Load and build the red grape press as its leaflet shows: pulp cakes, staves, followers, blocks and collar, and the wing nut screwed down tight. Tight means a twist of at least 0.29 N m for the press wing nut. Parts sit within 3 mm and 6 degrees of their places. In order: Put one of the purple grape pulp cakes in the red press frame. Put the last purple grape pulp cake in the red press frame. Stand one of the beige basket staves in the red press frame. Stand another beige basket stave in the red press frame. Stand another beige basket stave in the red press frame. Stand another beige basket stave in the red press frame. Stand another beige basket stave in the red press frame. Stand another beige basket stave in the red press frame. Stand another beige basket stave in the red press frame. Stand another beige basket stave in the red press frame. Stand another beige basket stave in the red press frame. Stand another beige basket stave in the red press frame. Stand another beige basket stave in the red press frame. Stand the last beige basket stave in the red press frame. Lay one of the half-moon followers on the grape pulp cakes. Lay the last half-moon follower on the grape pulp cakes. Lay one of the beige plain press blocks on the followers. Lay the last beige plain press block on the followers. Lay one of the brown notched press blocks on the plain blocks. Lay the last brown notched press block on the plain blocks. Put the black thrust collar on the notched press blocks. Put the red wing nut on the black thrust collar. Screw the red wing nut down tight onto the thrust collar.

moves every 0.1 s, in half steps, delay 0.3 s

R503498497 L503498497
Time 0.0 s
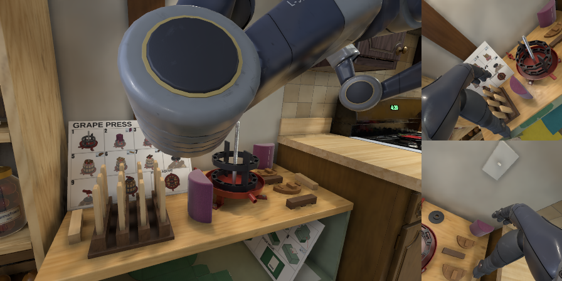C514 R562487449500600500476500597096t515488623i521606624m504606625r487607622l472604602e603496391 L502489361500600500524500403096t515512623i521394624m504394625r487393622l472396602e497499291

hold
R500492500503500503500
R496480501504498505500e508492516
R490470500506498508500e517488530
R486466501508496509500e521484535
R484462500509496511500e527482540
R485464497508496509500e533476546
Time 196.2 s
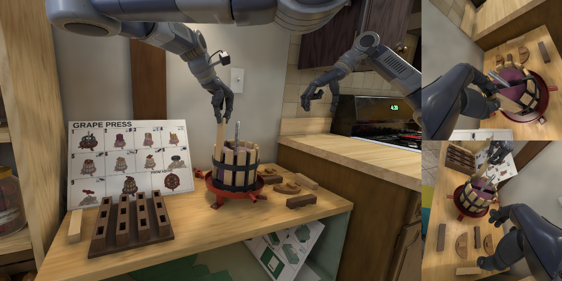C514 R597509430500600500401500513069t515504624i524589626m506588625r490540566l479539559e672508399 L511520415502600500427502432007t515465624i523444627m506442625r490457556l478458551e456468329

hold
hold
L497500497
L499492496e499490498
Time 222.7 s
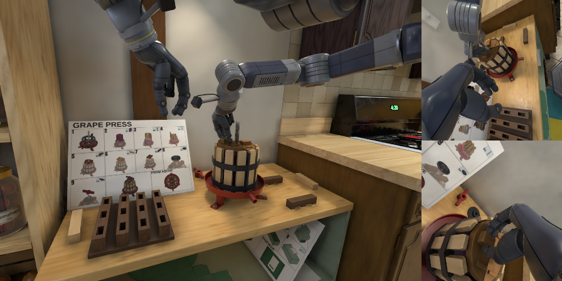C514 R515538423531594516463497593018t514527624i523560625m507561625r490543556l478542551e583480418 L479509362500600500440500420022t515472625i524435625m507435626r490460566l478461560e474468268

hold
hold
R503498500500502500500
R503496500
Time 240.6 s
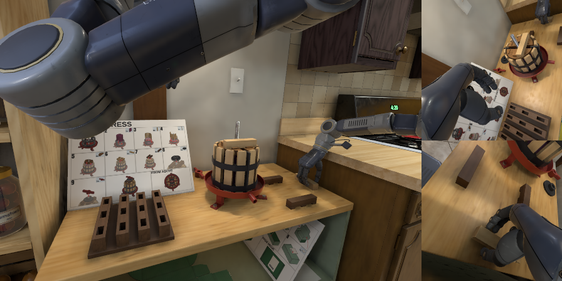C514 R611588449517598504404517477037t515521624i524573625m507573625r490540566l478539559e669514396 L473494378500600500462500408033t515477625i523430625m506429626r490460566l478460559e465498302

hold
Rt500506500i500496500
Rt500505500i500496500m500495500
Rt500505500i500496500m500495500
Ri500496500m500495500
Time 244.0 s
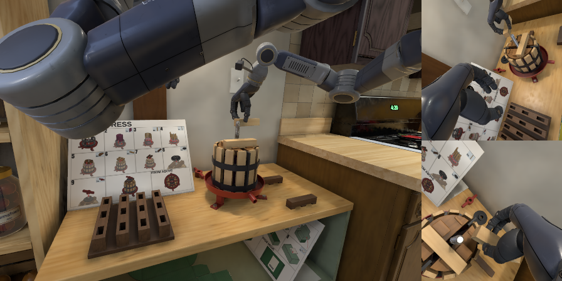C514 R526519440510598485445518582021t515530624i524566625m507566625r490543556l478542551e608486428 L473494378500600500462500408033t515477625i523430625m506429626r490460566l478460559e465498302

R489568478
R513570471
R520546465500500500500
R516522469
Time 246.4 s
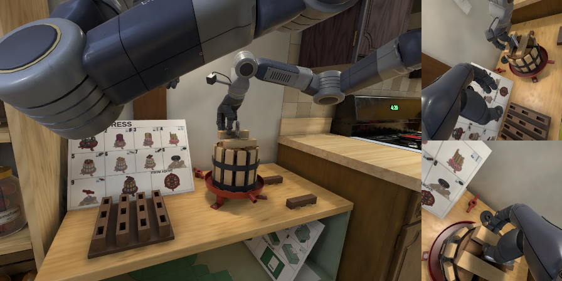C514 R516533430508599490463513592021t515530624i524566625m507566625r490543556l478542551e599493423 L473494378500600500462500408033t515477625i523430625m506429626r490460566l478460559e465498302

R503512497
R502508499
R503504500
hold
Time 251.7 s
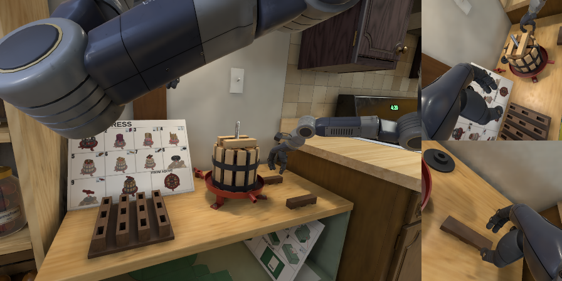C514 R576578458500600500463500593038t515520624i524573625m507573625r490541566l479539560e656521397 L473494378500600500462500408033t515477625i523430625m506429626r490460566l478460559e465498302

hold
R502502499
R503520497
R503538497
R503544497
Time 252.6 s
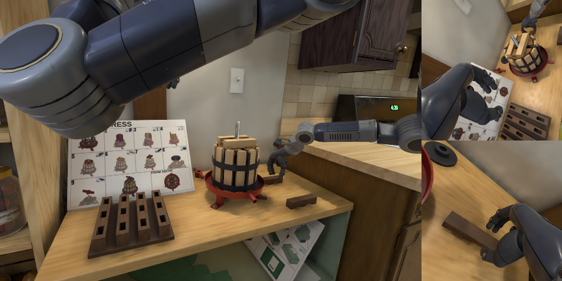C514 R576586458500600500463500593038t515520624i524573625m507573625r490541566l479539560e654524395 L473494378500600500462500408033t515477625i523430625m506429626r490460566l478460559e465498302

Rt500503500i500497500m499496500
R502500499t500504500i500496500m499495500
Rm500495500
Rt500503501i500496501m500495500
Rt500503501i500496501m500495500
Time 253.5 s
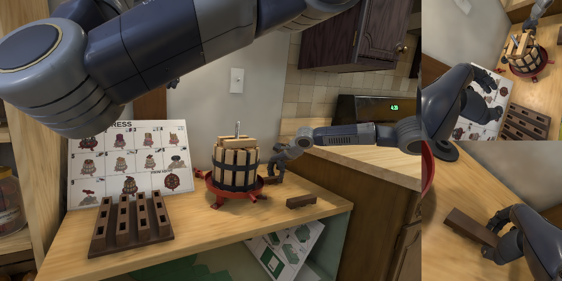C514 R576588458500600500463500593025t515526625i524567626m506565626r490541566l479539560e654524395 L473494378500600500462500408033t515477625i523430625m506429626r490460566l478460559e465498302

Rt501513496i499495497m500495497r500500498l500501498
Rt502522493i498492496m499491496r500500497l500500497
Rt502523493i498490497m499490496l501500497
R502494499i498489497r500500497l501500497
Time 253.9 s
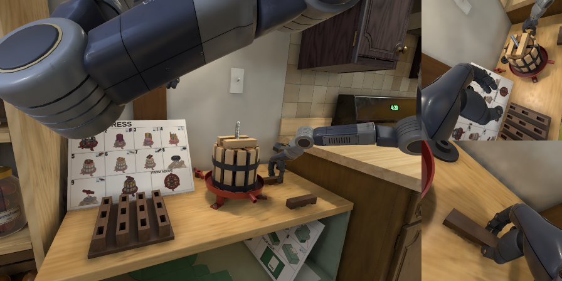C514 R576588458500600500463500593023t515525625i524563626m506564626r490541566l479539560e654524395 L473494378500600500462500408033t515477625i523430625m506429626r490460566l478460559e465498302

R502472499r500500497e509490511
R502448499501496502500l500500498e514482517
R493436495500486500500m500490496r500500497l500500498e519474523
R485434491500474500500e520466533
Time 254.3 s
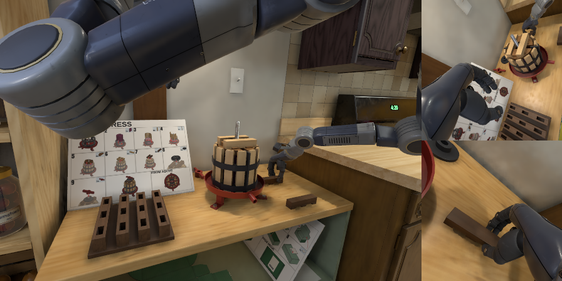C514 R576587458500600500463500593021t515528624i523564626m506563625r490541563l479539556e655523395 L473494378500600500462500408033t515477625i523430625m506429626r490460566l478460559e464498302

R480440488500466500500r500500497l500501498
R478448489500462500500
R478454489498462501500
R478456489498462501500r500501498l500501499
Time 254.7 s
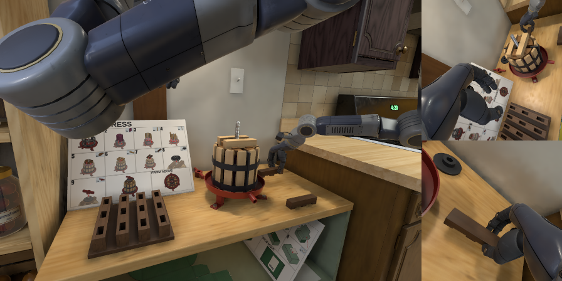C514 R574574457500600500451500587021t515528624i523564626m506563625r490540560l479539554e659517401 L473494378500600500462500408033t515477625i523430625m506429626r490460566l478460559e465498302

R477454488500462500500
R479452487500460500500e505448540
R479454487500460503500r499501499l500501499e502448537
R478456489498462501500
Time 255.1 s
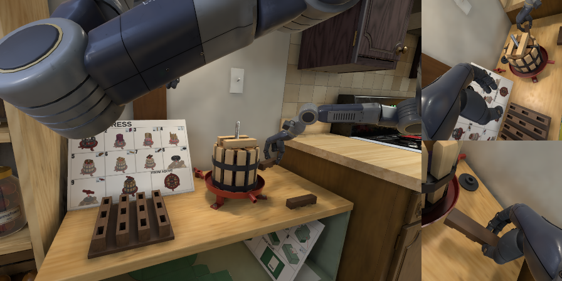C514 R569564454501600500428500570021t515528624i523564626m506563625r490541557l479541552e661508409 L473494378500600500462500408033t515477625i523430625m506429626r490460566l478460559e465498302

R478456489500462500500
R480454488500462500500
R479454487498462501500
R478454489498462501500
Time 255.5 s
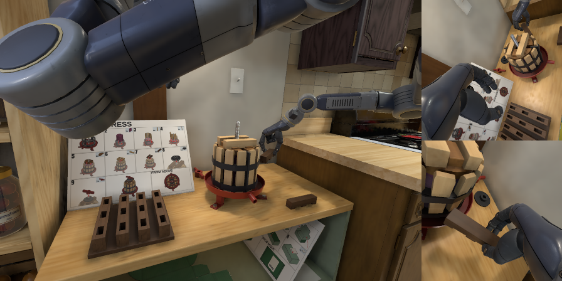C514 R563554452500600500411500545021t515528624i523564626m506563625r490542556l478542551e661497417 L473494378500600500462500408033t515477625i523430625m506429626r490460566l478460559e465498302

R480456488500462500500
R479456487500462500500
R479454487500462500500
R478454489498462501500e467478522
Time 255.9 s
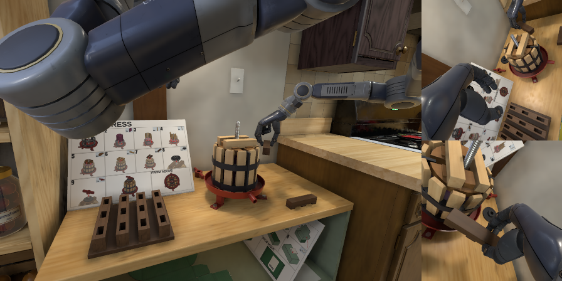C514 R558545450500600500402500518021t515528624i523564626m506563625r490542556l478542551e657492422 L473494378500600500462500408033t515477625i523430625m506429626r490460566l478460559e465498302

R478456489498460501500e464476522
R476456486500462500500
R465456480500464500500
R450460474500466500500
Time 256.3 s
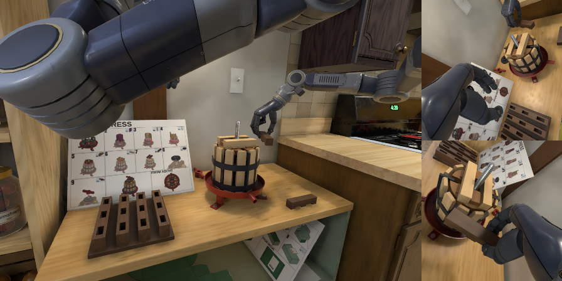C514 R553535447500600500401500489021t515528624i523564626m506563625r490542556l478542551e650487426 L473494378500600500462500408033t515477625i523430625m506429626r490460566l478460559e465498302

R431480466500478500500
R419500461e428490513
R427512464e438496507
R448512475e456498503
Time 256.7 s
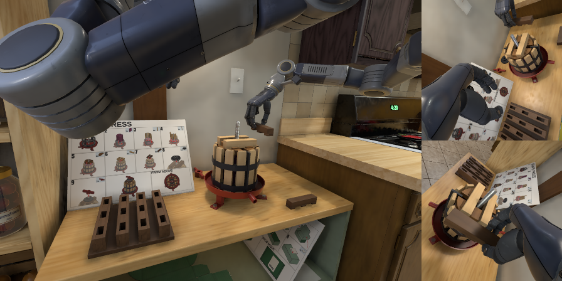C514 R544526443500600500407500463021t515528624i523564626m506563625r490542556l478542551e637483431 L473494378500600500462500408033t515477625i523430625m506429626r490460566l478460559e465498302

R477508488e477502501
hold
Rt501521493i499489496r500501500
hold
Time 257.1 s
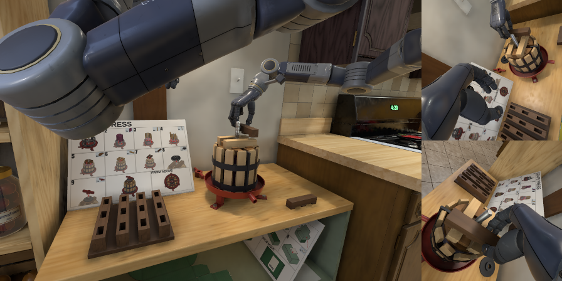C514 R529529436501600500408500462021t515528624i523564626m506563625r490542556l478542551e627482432 L472494378500600500462500408033t515477625i523430625m506429626r490460566l478460559e464498302

R502498499
hold
R500500497498498501500
R497504497
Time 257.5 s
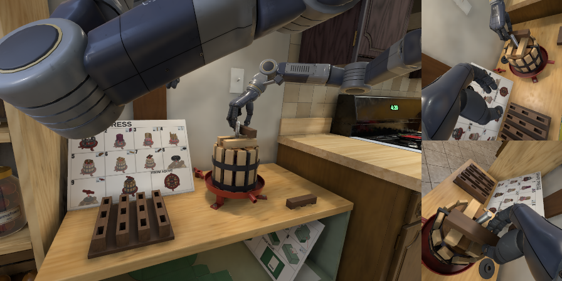C514 R530529437500600500407500462020t515528624i524563625m506563625r490543556l478542551e627483432 L473494378500600500462500408033t515477625i523430625m506429626r490460566l478460559e464498302

R496508495497500500500
R499508496497500500500
R503510497
R504510499
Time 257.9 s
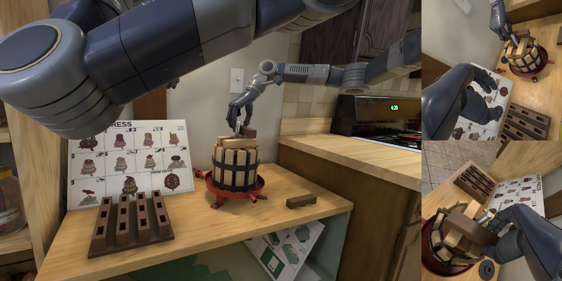C514 R529530436500600499408499461020t515528624i524563625m506563625r490543556l478542551e626483431 L473494378500600500462500408033t515477625i523430625m506429626r490460566l478460559e464498302

R504512499
R502510499
R502508499
hold
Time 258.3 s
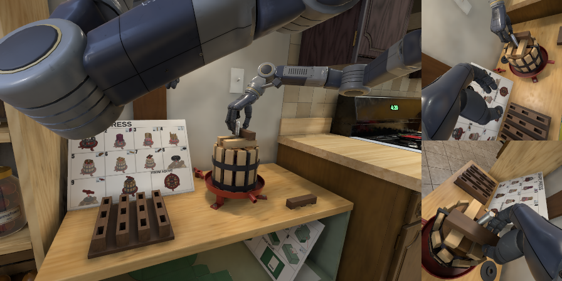C514 R528532436500600498408499461020t515528624i524563625m506563625r490543556l478542551e626485431 L473494378500600500462500408033t515477625i523430625m506429626r490460566l478460559e464498302

hold
Rt501516496i499492498m500492498 L524512501500496500500t500502500i500498500m500498500e503494485
Rt500505499i500497499m500497499 L549526503500492500500e508502475
Rt500499500i500501500m500501500 L573538504500486500500e516520484
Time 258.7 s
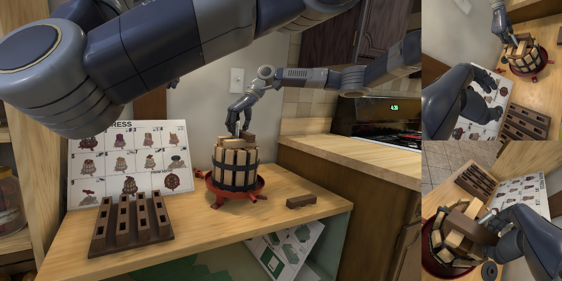C514 R528533436500600498408499461020t515528624i524563625m506563625r490543556l478542551e626486431 L473494378500600500462500408033t515477625i523430625m506429626r490460566l478460559e464498302

Rt500498500i500502500m500502500 L588546506500482500500
Rt500497500i500503500m500503500 L594550508500482500500
Rt500496500i500504500m500504500 L596552506500482500500
L596552506500482500500
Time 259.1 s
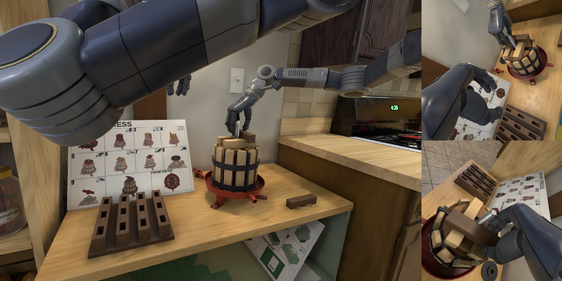C514 R528533436500600498408499461023t514526624i524565625m506565625r490543556l478542551e626486431 L484501379500600500469500405036t515479625i523428625m506427626r490460566l478460559e468502299

R503494497t500499500i500503500m500503500r500499502l501498502 L594552508500480500500
R503476497m500502500r500498506l501498503 L594554511500480500500e516532536
R507458502r500499505l501498506 L593556512502482499500e520532543
R531456516501502502500r500499503l500499505 L588558516502482499500
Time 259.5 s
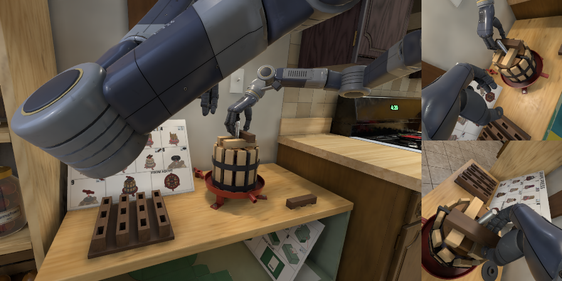C514 R528534436500600498408499461031t514522624i524569625m506569625r490543556l478542551e626486431 L504512381500600499483499401037t515479625i523428625m506427626r490460566l478460559e473510303

R560462529500504500500r500500502l500499503 L586560520501482502500
R580472540500508500500r500500502l500500502e563490498 L586560523501482502500
R588480544500508500500t501500500r500500502l500500502e567490494 L584564524501482502500
R594484542500508500500r500500502e571494488 L580566528501482502500
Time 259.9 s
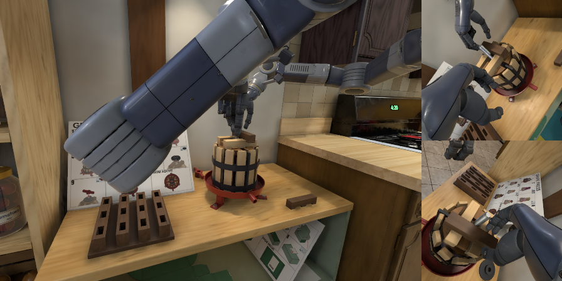C514 R533526438499600498407499463032t514523624i524570625m506570625r490541562l479539557e632483431 L524525384501600499497499400037t515479625i523428625m506427626r490460566l478460559e478518314

R595484533500508500500r500500502e571498483 L577568530502484499500
R596482525502508499500r500500502l501500501e570500478 L574570533502484499500
R596480516502508499500e575498472 L570570535501484502500
R600480505500510500500r500499501 L568570535501484502500
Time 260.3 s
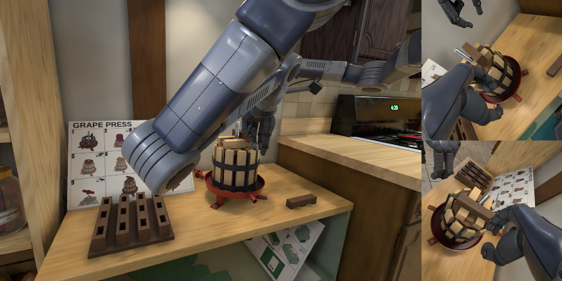C514 R552522448499600498405499468032t515523624i524570625m506570625r490541564l478539559e648481429 L542540390500600499510499401037t515479625i523428625m506427626r490460566l478460559e488526327

R600478495500510500500 L569572537502484499500
R597478482500508497500 L569572537502484499500e566520523
R594478472500508497500 L566572536502484499500
R592478463500508500500e573496440 L565570538502484499500
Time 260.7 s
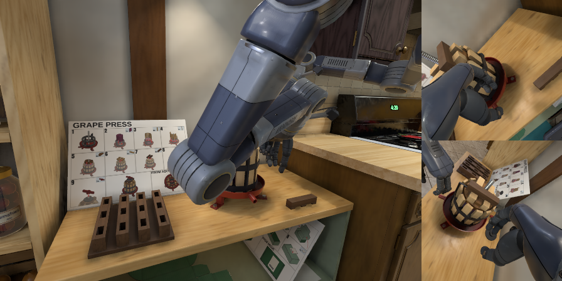C514 R573518451499600499403499475032t515523624i524570625m506570625r490540566l479539560e665482421 L558555398500600499522499402037t515479625i523428625m506427626r490460566l478460559e505534332

R587478457500508500500 L560566536502484499500
R583478453499508498500 L550550529502486499500
R577480455499508498500 L533534522502490499500
R561484460 L516516513
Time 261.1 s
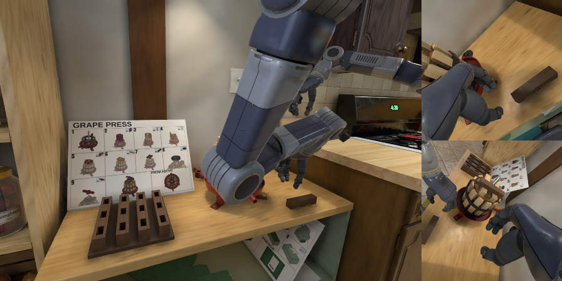C514 R594513445499600500402499481032t515523624i524570625m506570625r490540566l479539560e681482407 L573572406499600499533499406037t515479625i523428625m506427626r490460566l478460559e516534343

R541488471499504498500e525494461
R521492485
hold
hold
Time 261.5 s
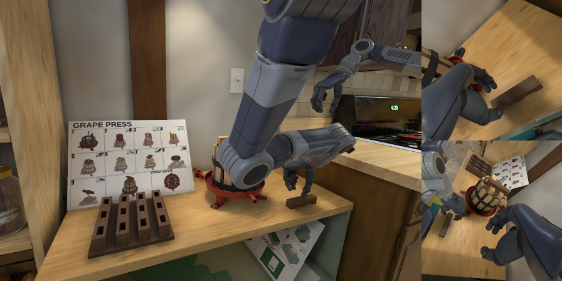C514 R610509436499600500401499486032t515523624i524570625m506570625r490540566l479539560e690483395 L579578410499600499538500408037t515479625i523428625m506427626r490460566l478460559e519532349

hold
hold
L500498497
R496498495
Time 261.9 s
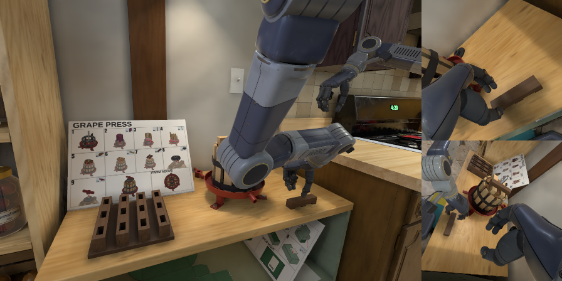C514 R612509436500600500401500487032t515523624i524570625m506570625r490540566l479539560e691482394 L579578410500600500538500408037t515479625i523428625m506427626r490460566l478460559e519532349

hold
hold
hold
L499520498
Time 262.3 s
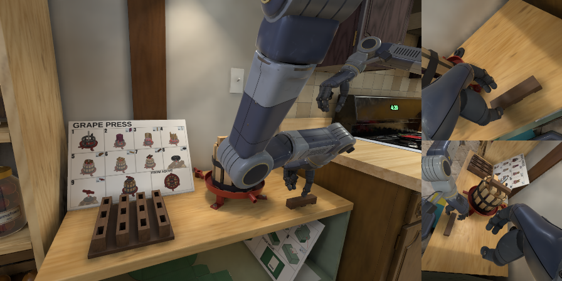C514 R611509435500600499401500487032t515523624i524570625m506570625r490540566l479539560e691482394 L579578410500600500538500408037t515479625i523428625m506427626r490460566l478460559e519532349

L497542497
L497546497
L497538497
L499522498
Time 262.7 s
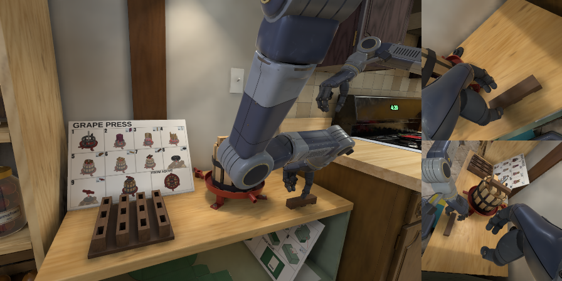C514 R611509435500600499401500487032t515523624i524570625m506570625r490540566l479539560e691482394 L579583410500600499538500408037t515479625i523428625m506427626r490460566l478460559e520533348

hold
hold
hold
hold
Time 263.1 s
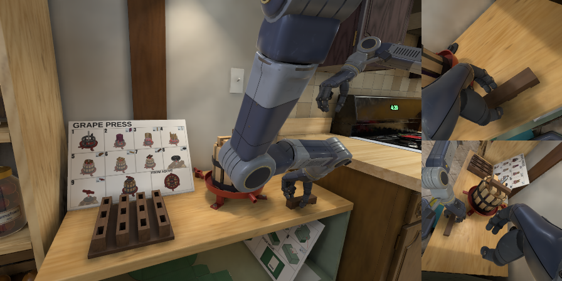C514 R611509435500600499401500487032t515523624i524570625m506570625r490540566l479539560e691482394 L579588410500600500538500408037t515479625i523428625m506427626r490460566l478460559e520533347

hold
L497498497
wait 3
Lt500494500i500505500m500506500
hold
Lt500494500m500506500
Lt500494499i500505500m500506499
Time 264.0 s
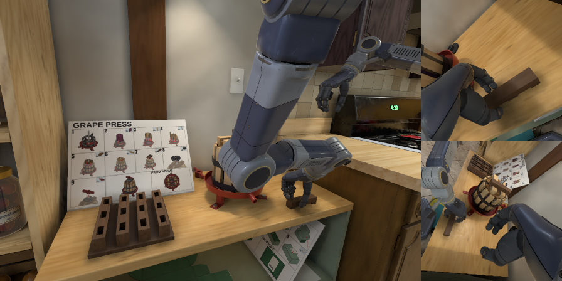C514 R611509435500600499401500487032t515523624i524570625m506570625r490540566l479539560e691482394 L579588410500600500538500408036t515479625i523428625m506427626r490460566l478460559e520533346

Li500505500m500506499
Lt500500499m500501500
Lt500495499i500501499m500502499
Lt501486496i499504498m500505497r500500497l501500498
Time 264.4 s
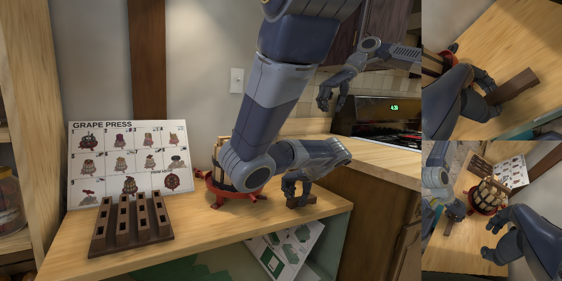C514 R611509435500600499401500487032t515523624i524570625m506570625r490540566l479539560e691482394 L579588410500600500538500408024t515472625i523434625m506434626r490460566l478460559e520533346

Lt502478493i499507497m500509496
Lt502478493i499509497m499510496r500500497l501499497
L499486498r500500497
L499460498t502480494l501500498
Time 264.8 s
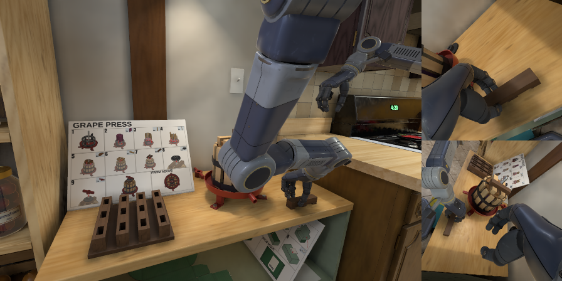C514 R611509435500600499401500487032t515523624i524570625m506570625r490540566l479539560e691482394 L579588410500600500538500408022t515471624i523435625m506435625r490460565l479460558e520533346

L499430498r500500497l500500498
L499408498r500500497l500500498e495488525
L499396498e496484537
L499392498i499510497r500499497l500499498e502480540
